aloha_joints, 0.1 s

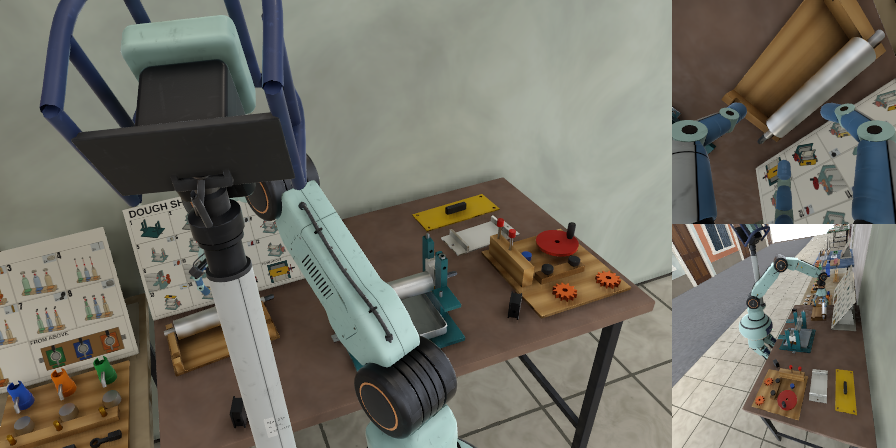R joints -24 35 79 -4 58 6, 512 237 134, -2 -1 -100, 94 35 -2, 94, tips 0 -55 147, 47 27 147, -47 28 147. Torso joints 251. Base. Camera -534 196 978, 80 -19 -57, -29 -95 -10
[-0.426, 0.617, 1.378, -0.076, 1.021, 0.106, 0.66, 0.000, -0.055, 0.147, 0.047, 0.027, 0.147, -0.047, 0.028, 0.147, 0.251, 0.000, 0.000, 0.000]

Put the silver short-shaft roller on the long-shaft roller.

[-0.456, 0.720, 1.258, -0.075, 1.031, 0.283, 0.66, 0.000, -0.055, 0.147, 0.047, 0.027, 0.147, -0.048, 0.028, 0.147, 0.251, 0.000, 0.000, 0.000]
